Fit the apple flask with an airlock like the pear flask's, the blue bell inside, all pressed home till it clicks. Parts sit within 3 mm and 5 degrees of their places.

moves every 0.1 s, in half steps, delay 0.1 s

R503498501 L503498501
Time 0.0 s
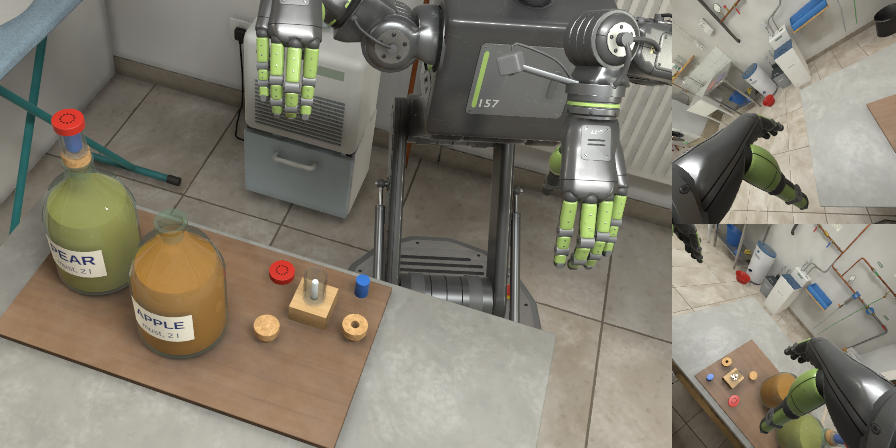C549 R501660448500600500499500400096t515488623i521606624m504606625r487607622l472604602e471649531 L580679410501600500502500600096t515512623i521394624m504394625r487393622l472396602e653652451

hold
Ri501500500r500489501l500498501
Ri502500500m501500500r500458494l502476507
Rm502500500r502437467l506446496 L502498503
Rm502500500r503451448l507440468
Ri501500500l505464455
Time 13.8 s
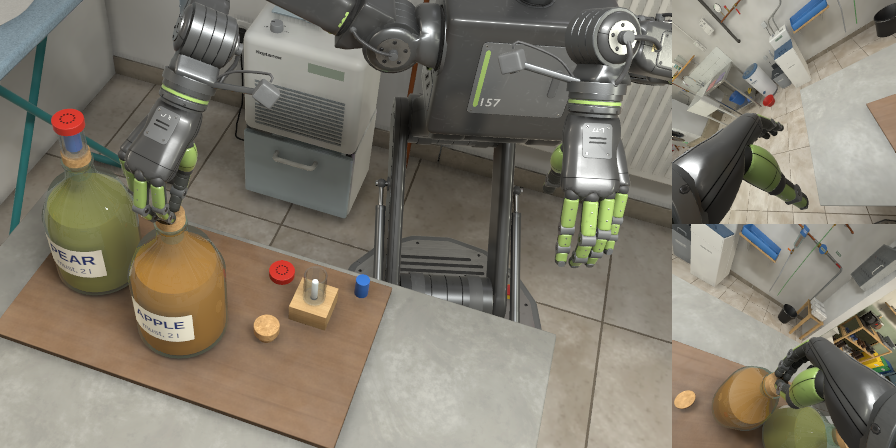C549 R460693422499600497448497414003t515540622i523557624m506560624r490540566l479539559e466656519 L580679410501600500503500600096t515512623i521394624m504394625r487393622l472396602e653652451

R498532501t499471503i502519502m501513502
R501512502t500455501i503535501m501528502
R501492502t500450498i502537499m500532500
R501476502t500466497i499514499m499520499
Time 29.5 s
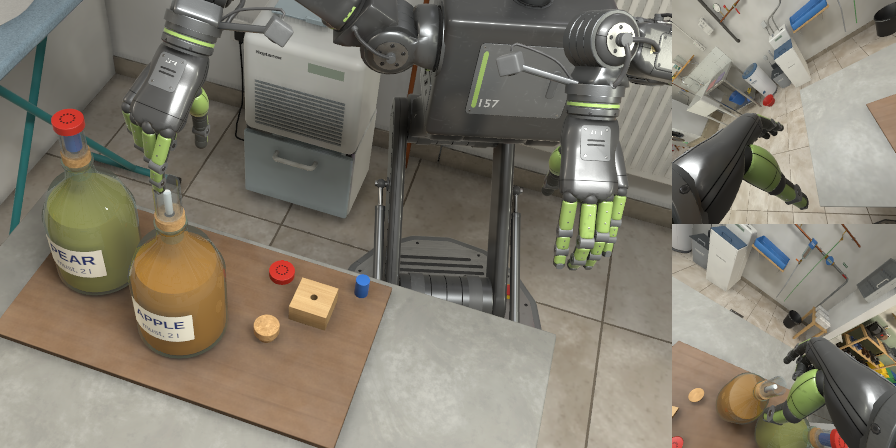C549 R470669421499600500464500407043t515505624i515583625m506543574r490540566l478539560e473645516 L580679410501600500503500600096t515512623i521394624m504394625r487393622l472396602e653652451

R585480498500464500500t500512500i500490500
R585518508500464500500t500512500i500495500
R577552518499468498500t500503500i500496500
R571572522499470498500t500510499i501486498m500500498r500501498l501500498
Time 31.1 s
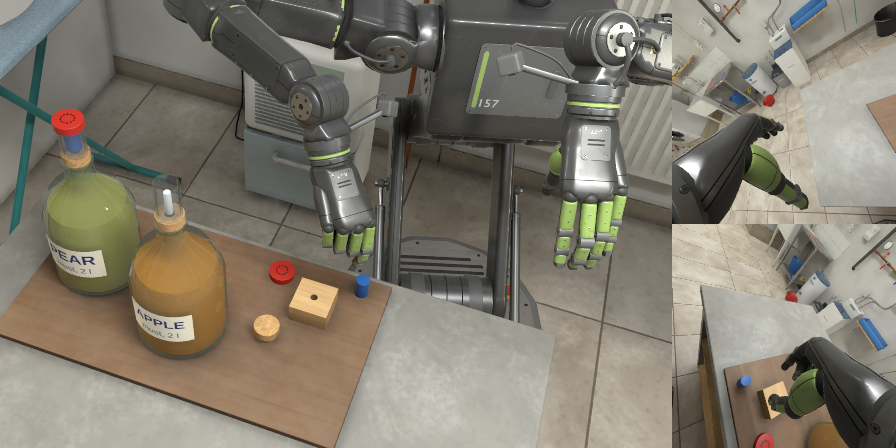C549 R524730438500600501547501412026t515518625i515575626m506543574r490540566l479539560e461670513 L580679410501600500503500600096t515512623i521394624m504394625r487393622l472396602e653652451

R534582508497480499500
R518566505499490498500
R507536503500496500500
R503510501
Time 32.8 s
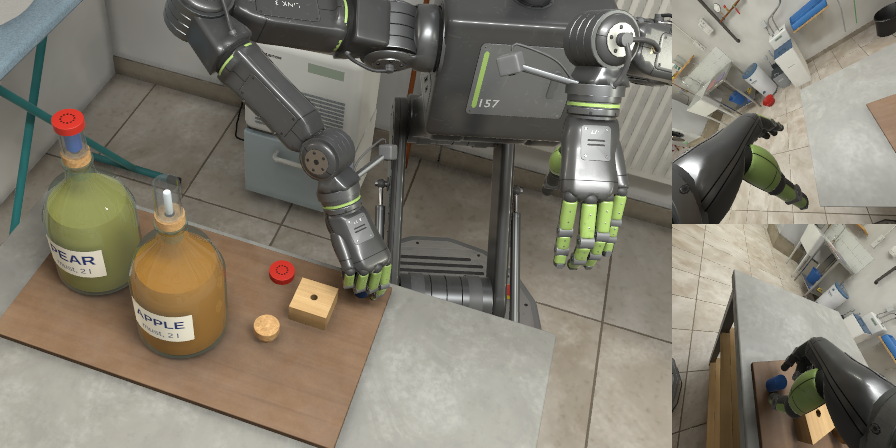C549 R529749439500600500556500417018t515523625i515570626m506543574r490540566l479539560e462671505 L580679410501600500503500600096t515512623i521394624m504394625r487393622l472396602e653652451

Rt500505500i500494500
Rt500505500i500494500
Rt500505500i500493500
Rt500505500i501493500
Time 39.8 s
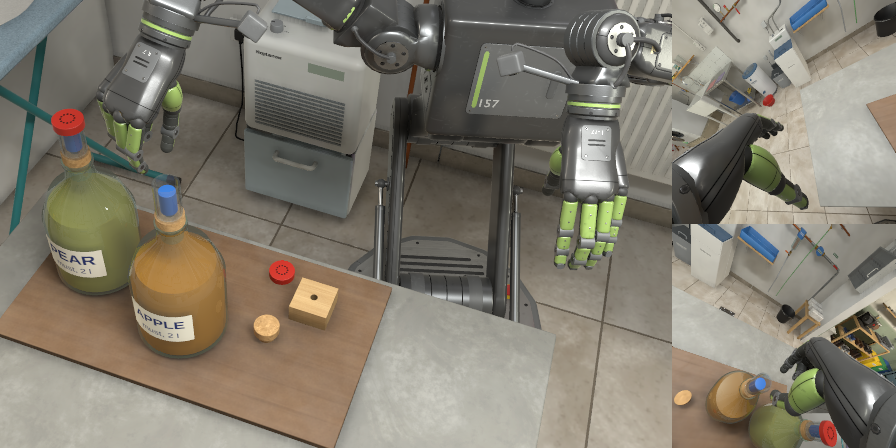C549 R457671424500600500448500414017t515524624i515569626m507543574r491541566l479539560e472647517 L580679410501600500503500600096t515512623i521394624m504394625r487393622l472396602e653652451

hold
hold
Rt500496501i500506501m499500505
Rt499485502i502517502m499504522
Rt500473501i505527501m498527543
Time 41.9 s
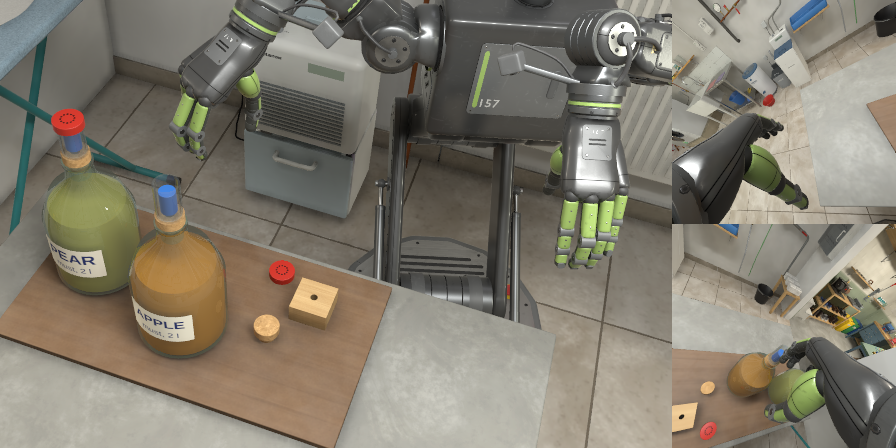C549 R478678436499600500420499440064t515505625i524585625m506584625r491541566l479539560e478639524 L580679410501600500503500600096t515512623i521394624m504394625r487393622l472396602e653652451

R532606512499522498500t500503500i500497500m500499500r499500500l500501500
R532606512500522500500m500499500
R531608513500522500500t500499500r500500501
R529608514500522500500t500503500i500498500m500498500r500499500l501500499
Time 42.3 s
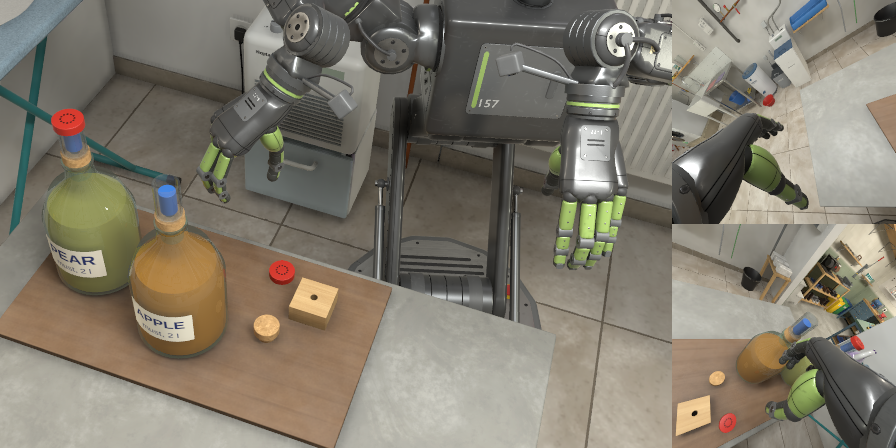C549 R486705439499600500411500455060t515508625i524582625m506583625r490541566l478540560e478639518 L580679410501600500503500600096t515512623i521394624m504394625r487393622l472396602e653652451

R530608516499522498500i500501500m500501500l501499500
R531606518499524498500i500499500m500499500
R532604522498526501500i500501500m500501500
R534604525498526501500r500501500e498532415
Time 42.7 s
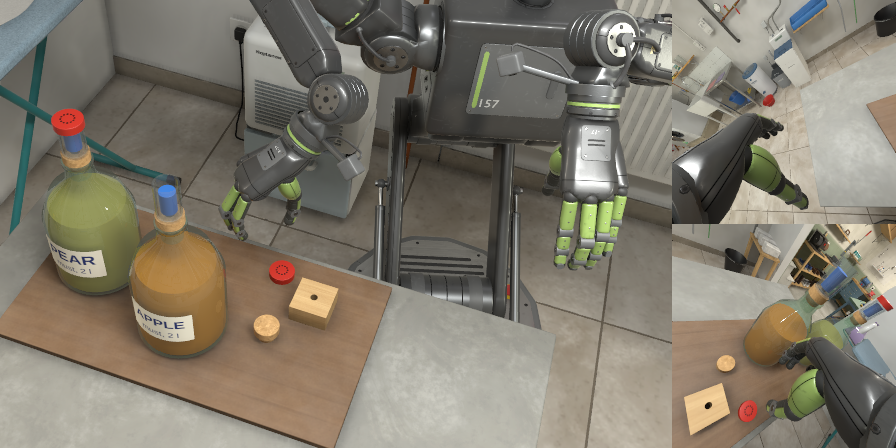C549 R491725442500600500405500469057t515510625i524582625m506582625r490540566l479539560e480640504 L580679410501600500503500600096t515512623i521394624m504394625r487393622l472396602e653652451

R532602526499524498500e489554416
R522592519499518498500e494550427
R511574512
R507540507500504500500
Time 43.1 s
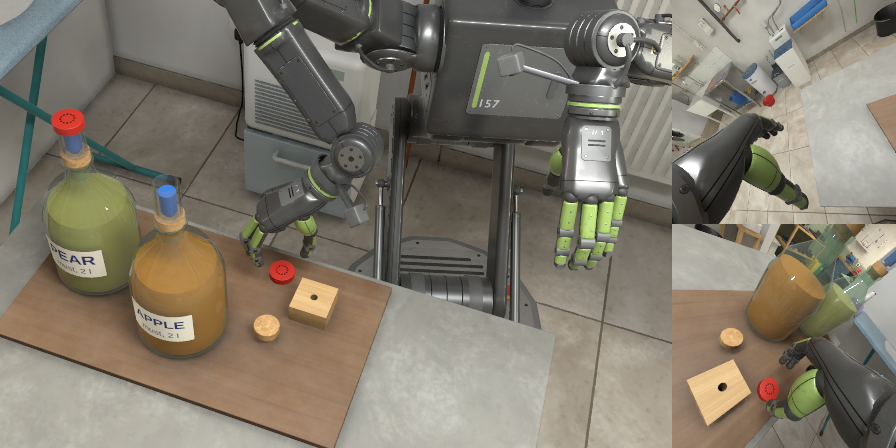C549 R497748447500600500401500484057t515510625i524582625m506583625r490540566l479539560e479650487 L580680409501600500503500600096t515512623i521394624m504394625r487393622l472396602e653652451

R503512505
hold
hold
R499502503
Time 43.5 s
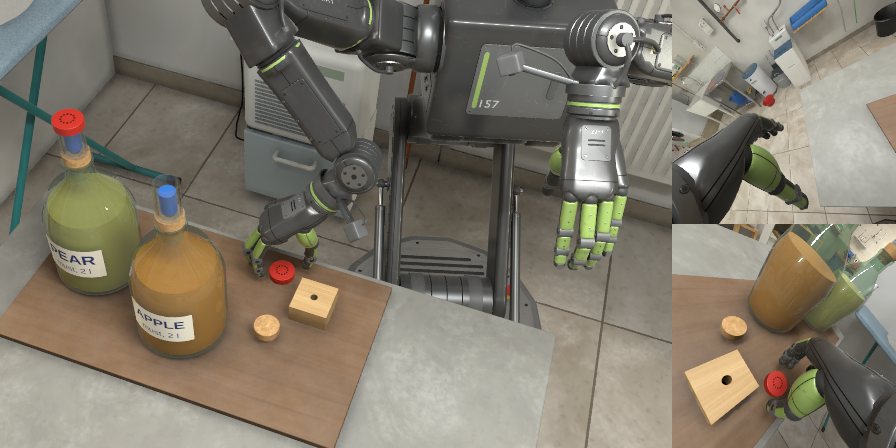C549 R497750447500600500401500485057t515510625i524582625m506583625r490540566l479539560e479651486 L580679410501600500503500600096t515512623i521394624m504394625r487393622l472396602e653652451

R498510504499498498500
R498516504
R498520504
R501516502
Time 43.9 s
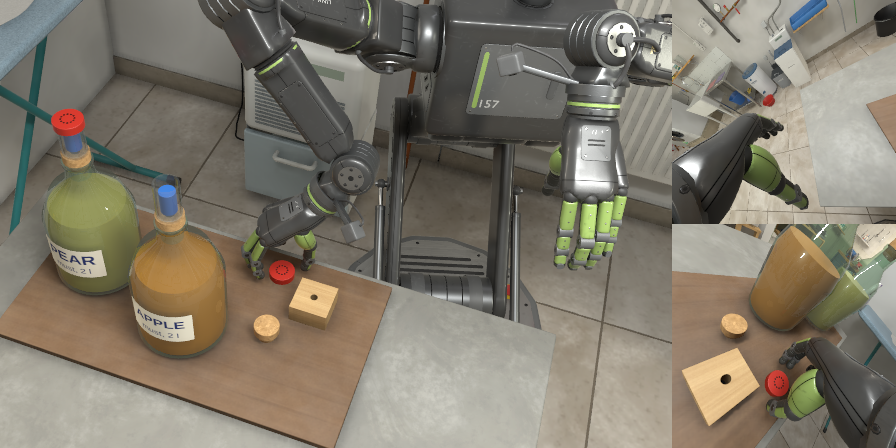C549 R496754447501600500401501484057t515510625i524582625m506583625r490540566l479539560e479653485 L580679410501600500503500600096t515512623i521394624m504394625r487393622l472396602e653652451

R503508501
hold
R501504502
hold
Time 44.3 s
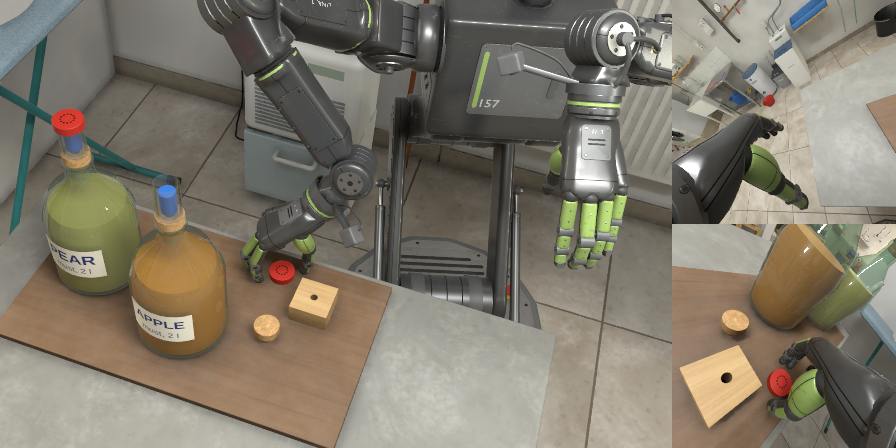C549 R496754447501600500401501484057t514511625i524583625m506583625r490540566l479539560e479653485 L580679410501600500503500600096t515512623i521394624m504394625r487393622l472396602e653652451

hold
R504500502
R504496502t501500500
R503494501t501500499
hold
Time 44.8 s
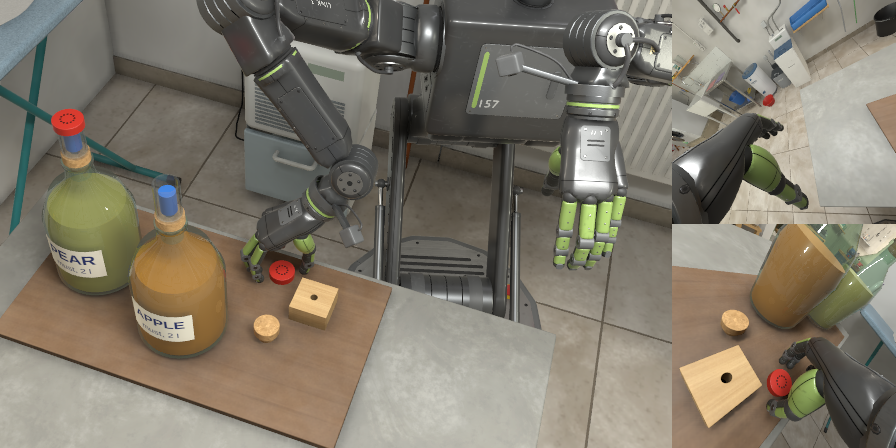C549 R496754447501600500401501484057t515511624i524583625m506583625r490540566l479539560e479653485 L580679409501600500503500600096t515512623i521394624m504394625r487393622l472396602e653653451

hold
hold
Rt500506501i500495500m500495500
R501498502
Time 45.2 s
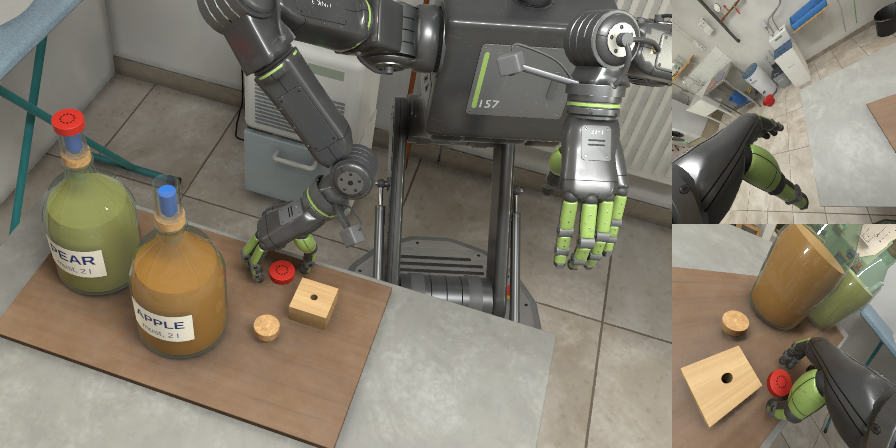C549 R496754447501600500401501484051t515514624i524580625m506580625r490540566l479539560e479653485 L580679410501600500503500600096t515512623i521394624m504394625r487393622l472396602e653652451

Ri500495500m500495500
Rt500504500i500495500m500495500
Rt499504500i500495500m500495500
Rt499504500i500495500m500495500
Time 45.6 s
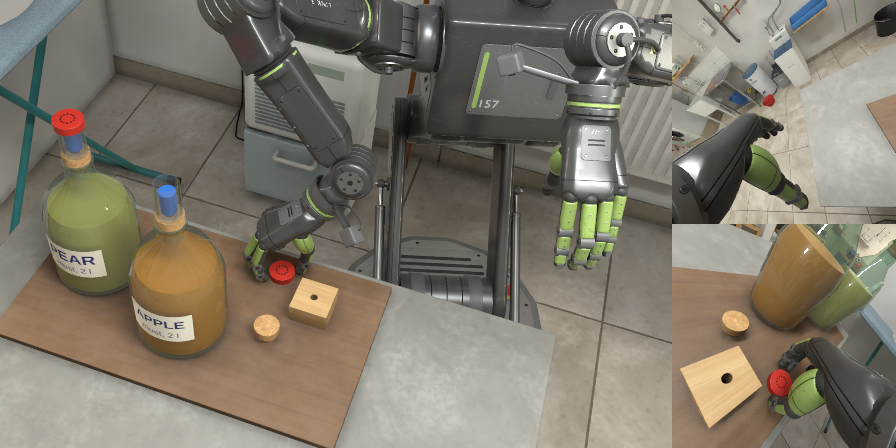C549 R496754447501600500401501484039t515519625i524573625m506574625r490540566l479539560e479653485 L580679410501600500503500600096t515512623i521394624m504394625r487393622l472396602e653652451

Rt500504500i500495500m500495500
Rt500500499i500495500m500499500
Ri500495500
Rt500506499i500499499m500498499
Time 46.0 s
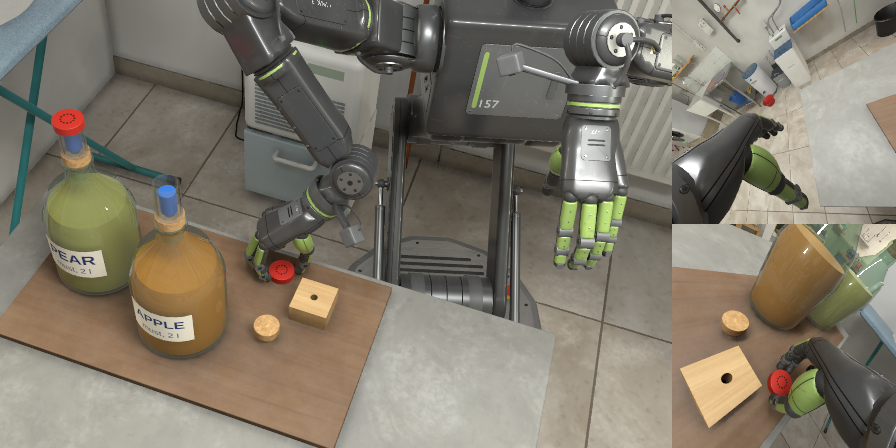C549 R496754447501600500401501484037t515518624i524569626m506572625r490540566l479539560e479653485 L580679410501600500503500600096t515512623i521394624m504394625r487393622l472396602e653652451

Rt501513499i499497499m500495499r500500498l500501498
Rm500495499r500500497l501500497
R501494502t501511498i499495499m500494498r500500497l501500497
R501472502r500500497l501500497
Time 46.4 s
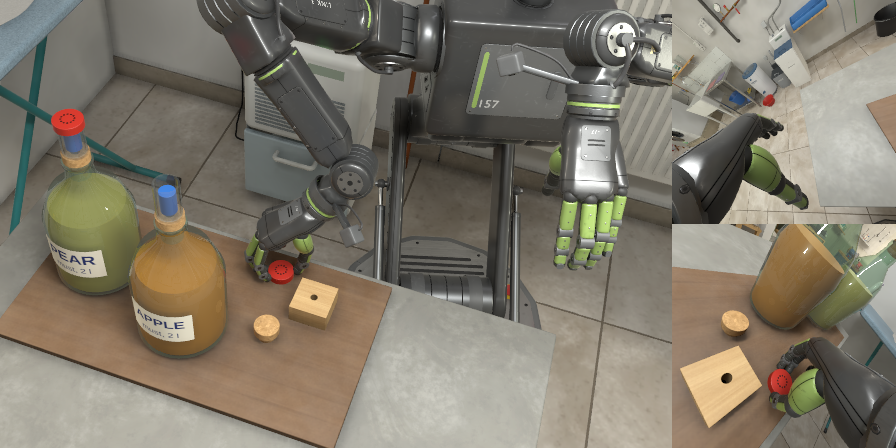C549 R496754447501600500401501484035t515521625i524571625m506572625r490540563l479539557e479653485 L580679410501600500503500600096t515512623i521394624m504394625r487393622l472396602e653652451

R500446500498498501500i499494499r500500497
R493420493498494501500t501511498r500500497l500500498
R484402487501490502500r500500497l500500498
R478394481501486502500t501512498l500500498
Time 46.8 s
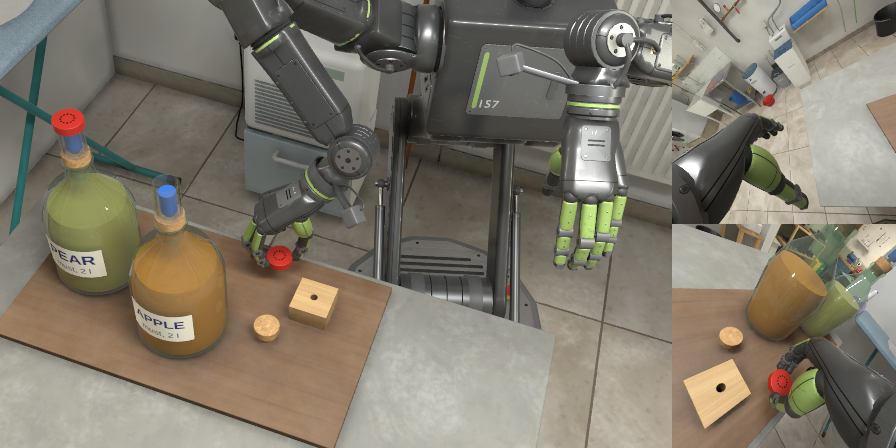C549 R494738445500600499402500480035t515521624i524570625m506572625r490540560l479539554e477646497 L580679410501600500503500600096t515512623i521394624m504394625r487393622l472396602e653652451

R475394481500482500500r500501498l500501498
R474394483500480500500t501513498m500493499r500501498
R475394488501480502500m500493498l500501499
R476394490501480502500t501513497i499494498r500501499l500501499
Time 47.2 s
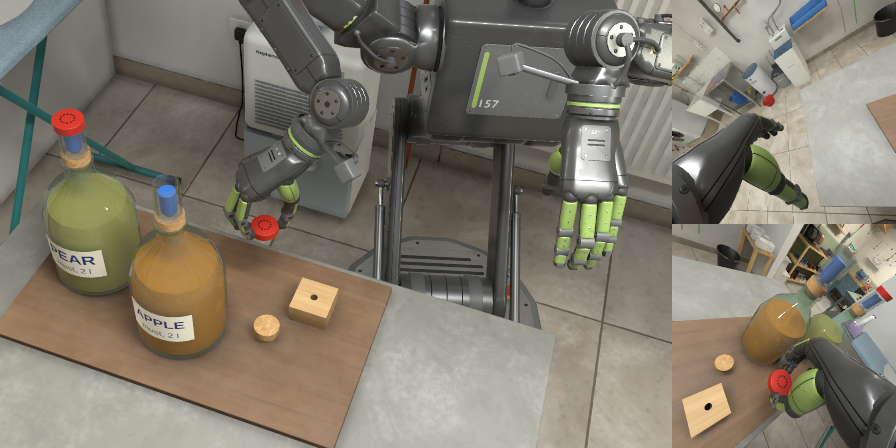C549 R488713441500600499406500465035t515521624i524570625m506572625r490541557l478541552e475643513 L580679410501600500503500600096t515512623i521394624m504394625r487393622l472396602e653652451

R478394493500478500500t501514497
R478394496500478500500r499501499l500501499
R474392498500478500500i500494499r499501499
R472394497501476502500
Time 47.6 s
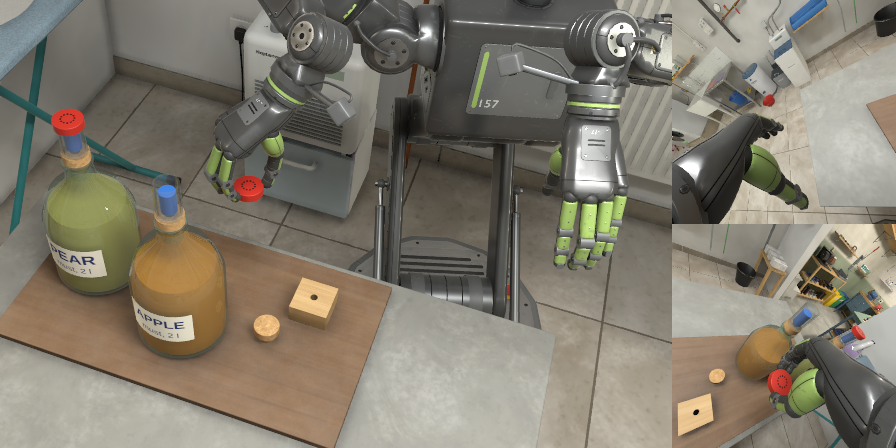C549 R482691439501600499414500450034t515521624i524570625m506572625r490542556l478542551e475643523 L580679410501600500503500600096t515512623i521394624m504394625r487393622l472396602e653652451

R467398494501476502500r500501499
R454404485501474502500
R443416476500472500500
R429442463498472501500
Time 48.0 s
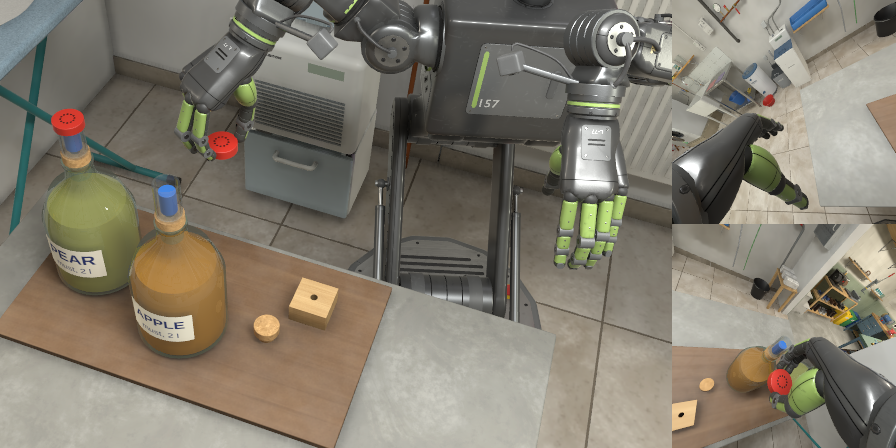C549 R473673436501600500423501436034t515521624i524570625m506572625r490543556l478542551e475643525 L580679410501600500503500600096t515512623i521394624m504394625r487393622l472396602e653652451

R419468455498474501500
R424494455499480503500
R438508462499488503500
R469506480499494503500
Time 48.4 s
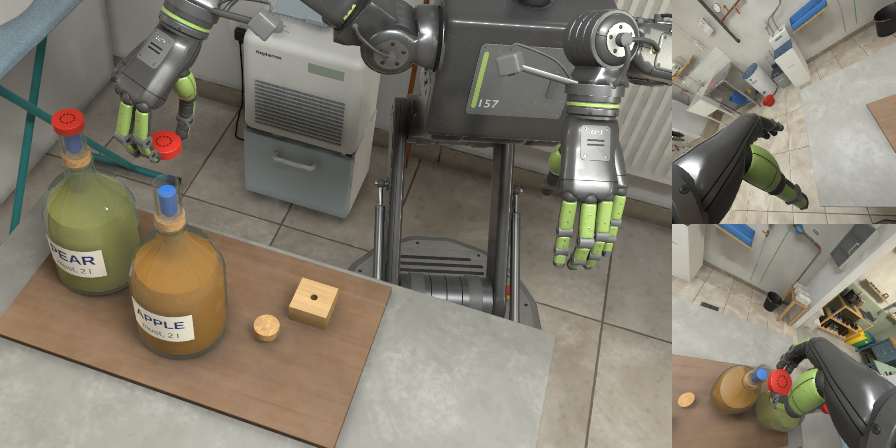C549 R455671426501600500434500425034t515521624i524570625m506572625r490543555l478542551e473646518 L580679409501600500503500600096t515512623i521394624m504394625r487393622l472396602e653652451

R492500496
hold
hold
hold
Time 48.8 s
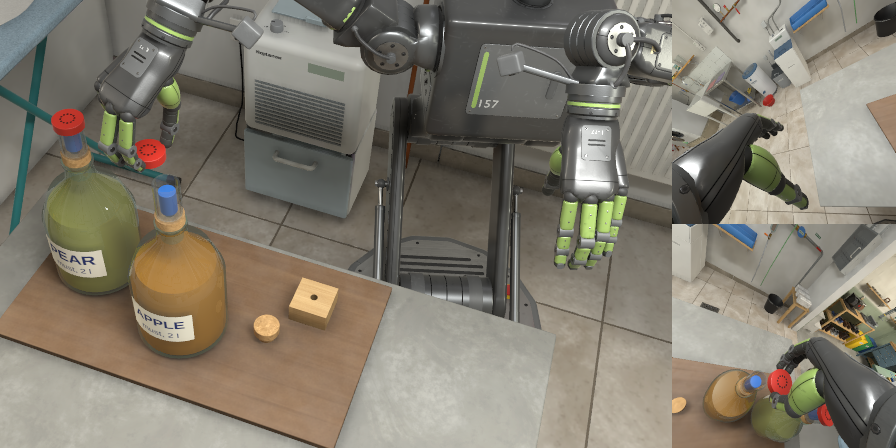C549 R455671425500600500434500425034t515521624i524570625m506572625r490543555l478542551e472646517 L580679410501600500503500600096t515512623i521394624m504394625r487393622l472396602e653652451

hold
R511508495496500493500
R518516490491500490500
R516518492488500486500
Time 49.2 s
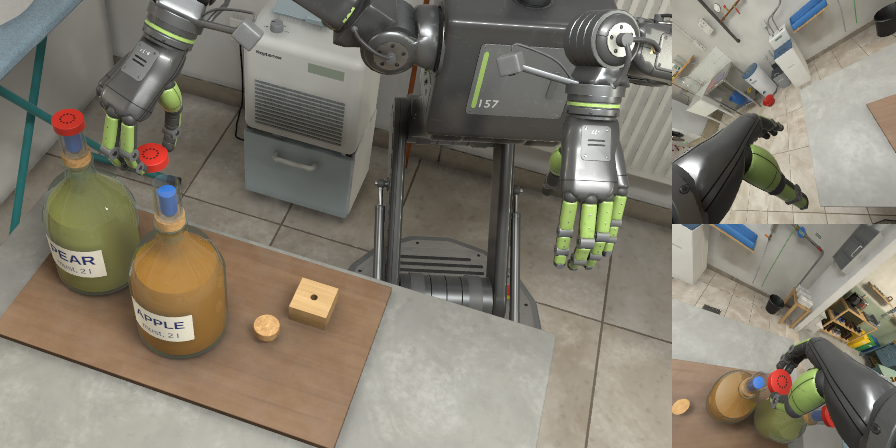C549 R457673424504600497434500425034t515521624i524570625m506572625r490543555l478542551e471648518 L580679410501600500503500600096t515512623i521394624m504394625r487393622l472396602e653652451

R511516495488500486500
R508516497492500491500
R506514498
R506510501
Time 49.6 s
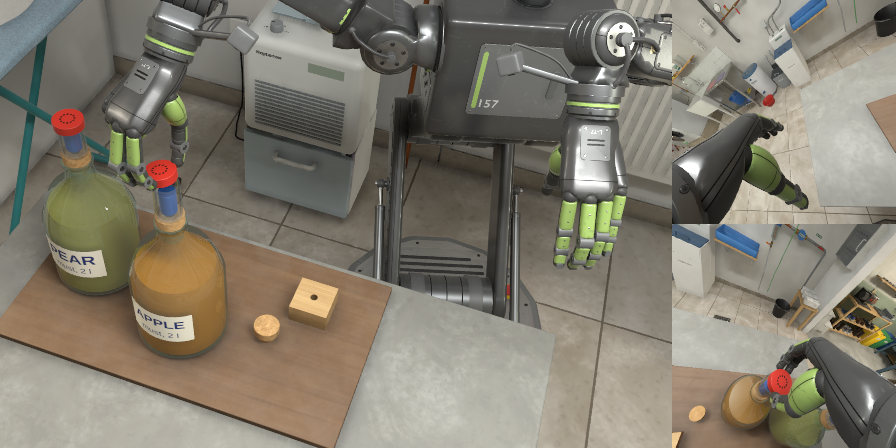C549 R459677422511599491434500425034t515521624i524570625m506572625r490543555l478542551e469652519 L580679410501600500503500600096t515512623i521394624m504394625r487393622l472396602e653652451

R506508501
R506506498
R508504497
R509502496507500507500
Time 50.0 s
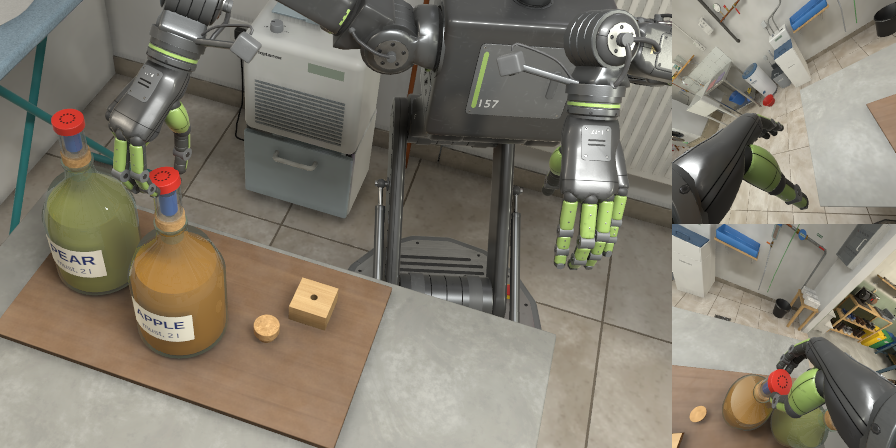C549 R460679422511599491434500425034t515521624i524570625m506572625r490543555l478542551e468652519 L580679410501600500503500600096t515512623i521394624m504394625r487393622l472396602e653652451

R507504496513500515500
R508504497515500519500
R506504498515500519500
R504502499511500512500
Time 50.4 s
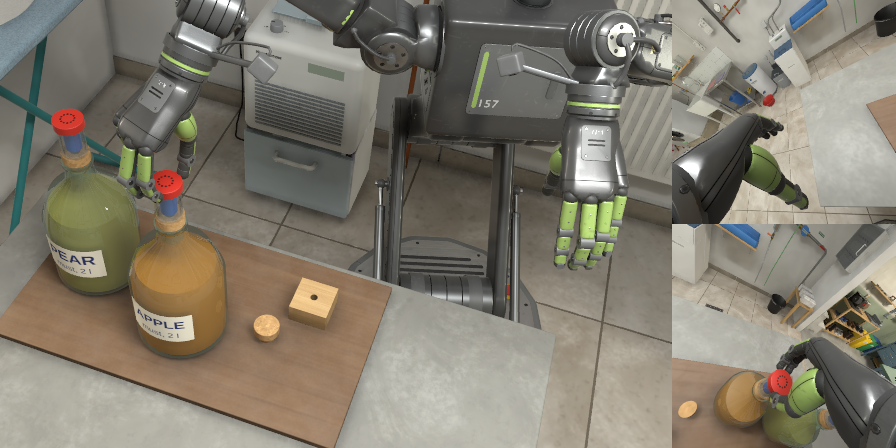C549 R460680421497600502434500424034t515521624i524569625m506572625r490543555l478542551e472646515 L580679410501600500503500600096t515512623i521394624m504394625r487393622l472396602e653652451

hold
hold
Rt501511498i499495499m500494498
Rt500504500i500498500m500498500
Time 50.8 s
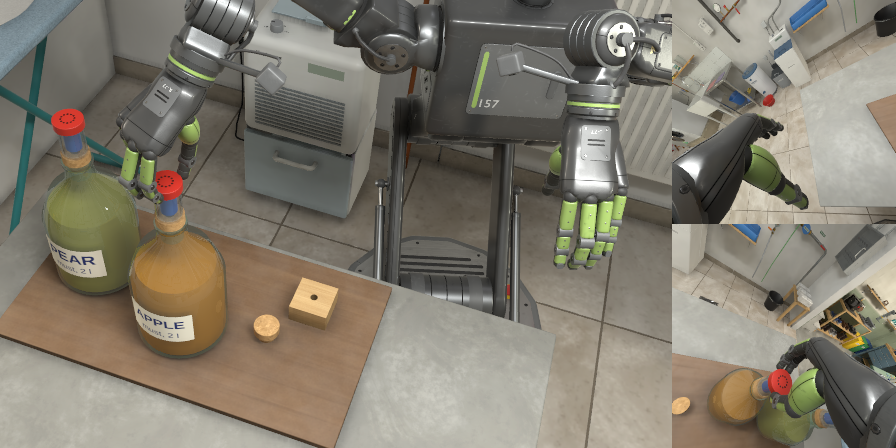C549 R460680421496600503434500424036t515520625i524570625m506572625r490543555l478542551e473645514 L580679410501600500503500600096t515512623i521394624m504394625r487393622l472396602e653652451

Rt500499500i500501500m500501500
Rt500497500i500503500m500503500
Rt500496500i500505500m500505500
hold
Ri500504500m500502500r500499502l500499502
R502496503r500499503l500499503
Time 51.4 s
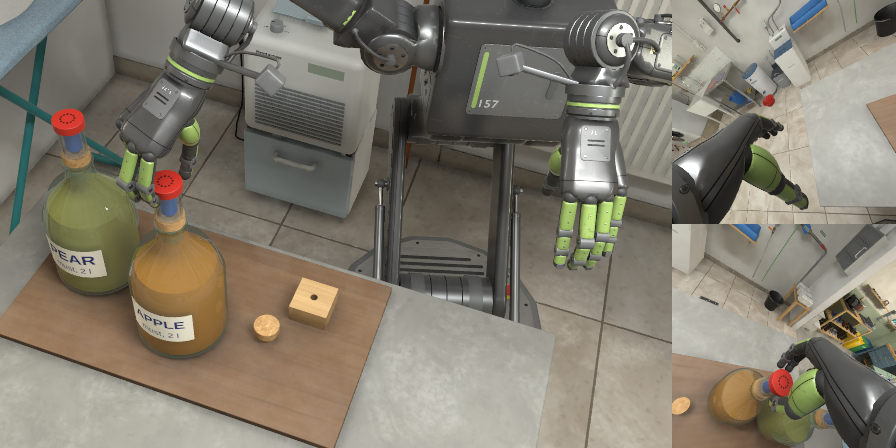C549 R460681421496600503434500424045t515516625i525575625m506577625r490542556l478541551e473646514 L580679410501600500503500600096t515512623i521394624m504394625r487393622l472396602e653652451

R502494503i499502500r500498507l501498506
R502486503r500500505l500499504
R502476503r500500503l500500503
R501476504497500495500r500500502l500500502
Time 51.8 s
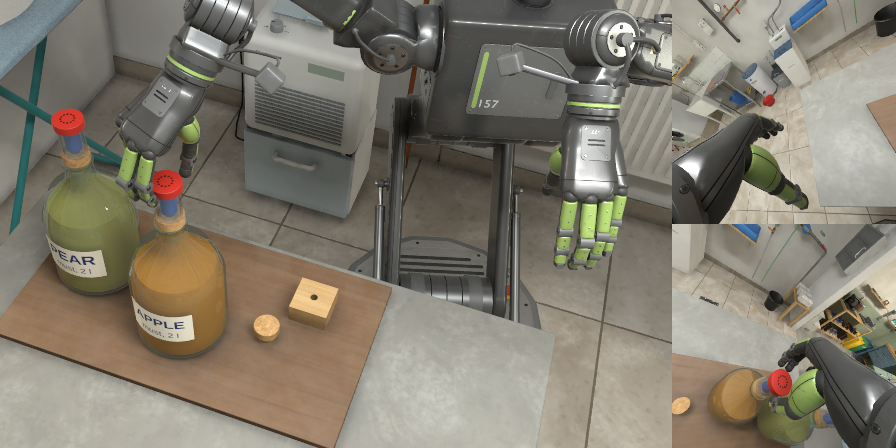C549 R460679421496600503434500425046t515516625i524577625m506577625r490541562l478540557e474645514 L580679410501600500503500600096t515512623i521394624m504394625r487393622l472396602e653652451

R499482506493500493500r500500502
R499490506494500494500r500500502
Rr500500502l501500501
R503496501
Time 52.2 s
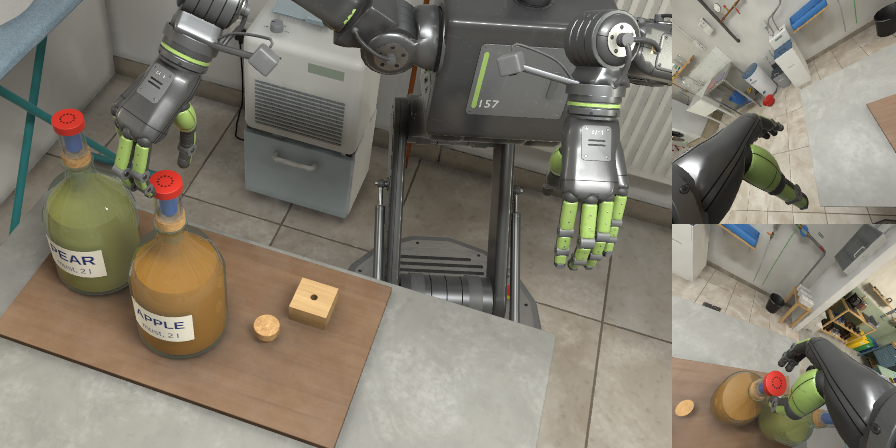C549 R460677422500600500434500425046t515516625i524577625m506577625r490541564l478540558e473646515 L580679410501600500503500600096t515512623i521394624m504394625r487393622l472396602e653652451

R503496501r500499501l501500501
Rt500507500i500494500m500494500l500499501
Rt500513500i500488500m500488500
Rt500512500i500488500m500488500
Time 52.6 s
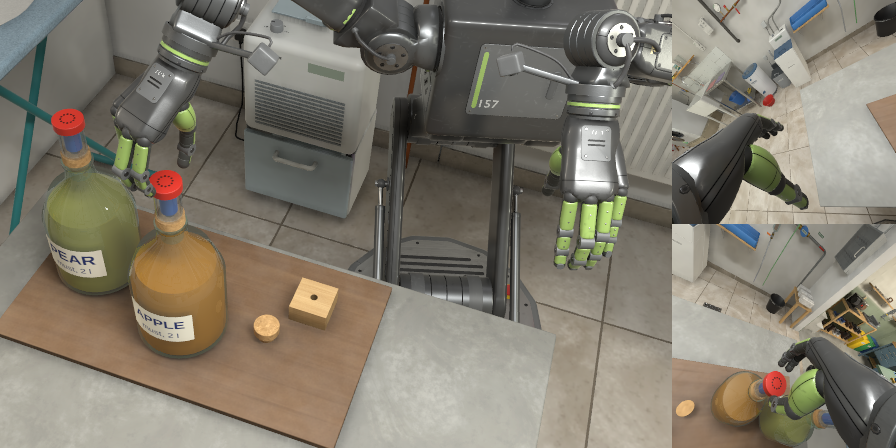C549 R460677422500600500434500425034t515522625i524571625m506571625r490540566l478539560e473646515 L580679410501600500503500600096t515512623i521394624m504394625r487393622l472396602e653652451

Rt500508500i500492500
Rt501505499i500498500m500498499l501500499
Rt500503500i500496500m500497500l501500500
Rt500503499i500498500m500498500
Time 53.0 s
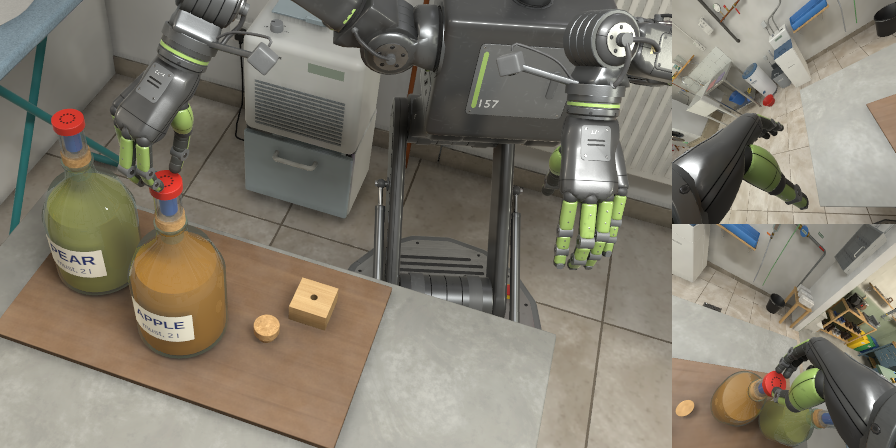C549 R460677422500600500434500425018t515531624i524564625m506564625r490540566l479539559e473646515 L580679410501600500503500600096t515512623i521394624m504394625r487393622l472396602e653652451

Rt501508498i499495499m500495499r500501498l500501498
Rt500502500i500499500m500499500r500501500l500501500
R502504503t500505499i500497499m500498499r500500499l500500499
R502512503t500499500i501500500m500499500r500500501l500500501
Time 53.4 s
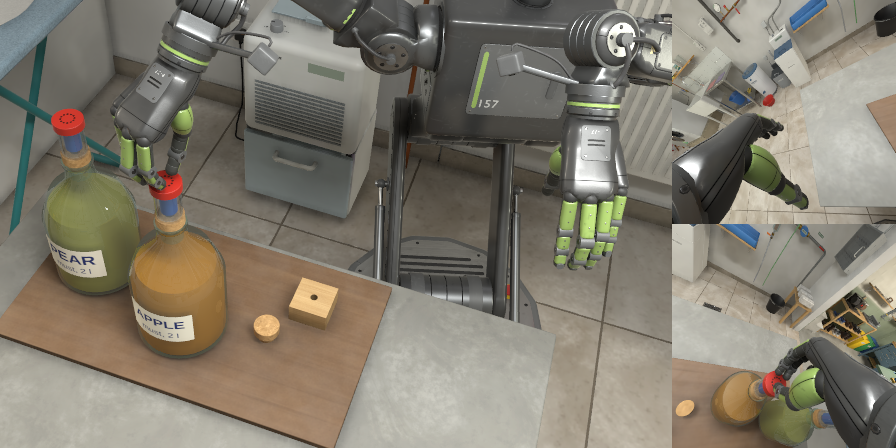C549 R460677422500600500434500425010t515535624i523560625m506560625r490541565l479540559e473646515 L580679410501600500503500600096t515512623i521394624m504394625r487393622l472396602e653652451

R503520501t500497501i500501501m500501501e488516501
R503526501i500502501r500500501l500500501
R501534502t500495502
R500540500t500494502i501503501
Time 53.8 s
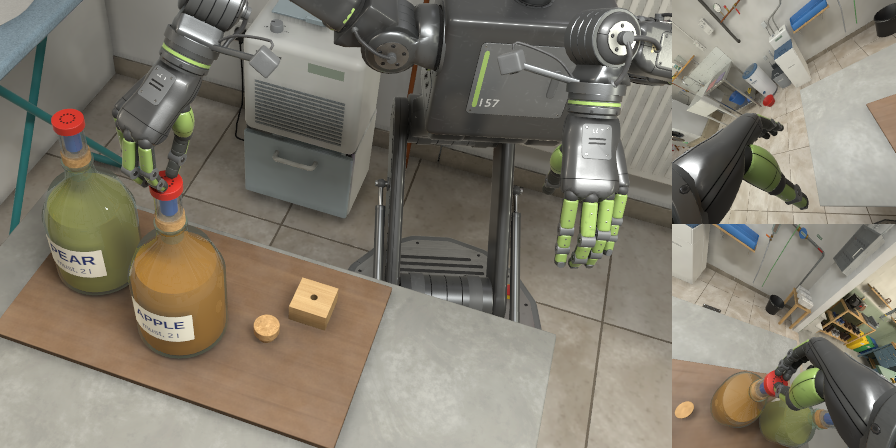C549 R460678422499600498434498425007t515537623i523559625m506560625r490541566l479539559e471648516 L580679410501600500503500600096t515512623i521394624m504394625r487393622l472396602e653652451

R499544498t500493502
R499548498t500492503i501503501m500502501
Rt500491503
R498550497t500490503i501503501
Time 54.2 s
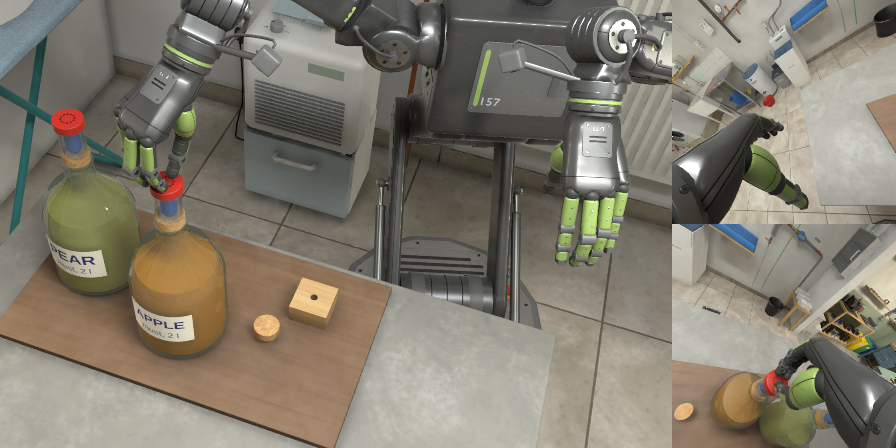C549 R460678422499600496434497425007t515538623i524560625m506561625r490540566l478539559e471648516 L580679411500600500503500600096t515512623i521394624m504394625r487393622l472396602e653652451

R498552497t500488503
Rt500487503
Rt500486503
Rt500485503
R496550498t500480503i501507501m501505502
R496538498t500479503i501508501m501506502
R498522497t500477503i501509501m501507502
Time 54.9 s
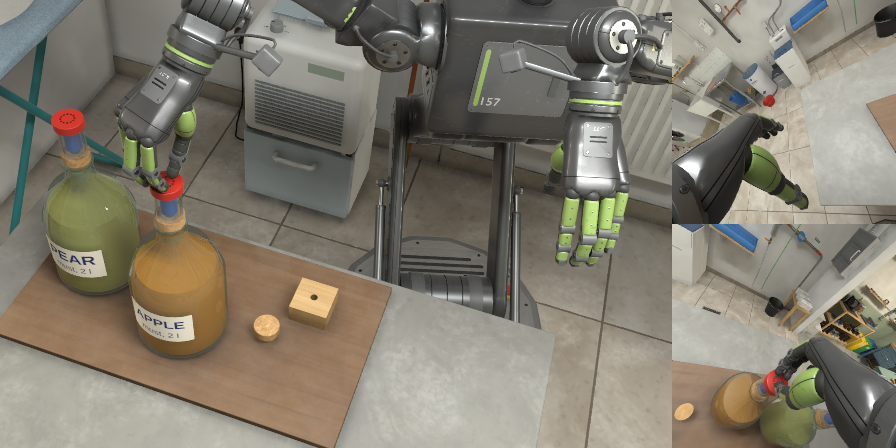C549 R460678422499600497435497424008t515537623i524560625m506561624r490540566l478539559e471648516 L580679410500600500503500600096t515512623i521394624m504394625r487393622l472396602e653653451

R499510498t500476503i501510501m501508502
R501500502t500478503m500507502
R504494502t500482502i500499500
R504488502t500506500i499495500
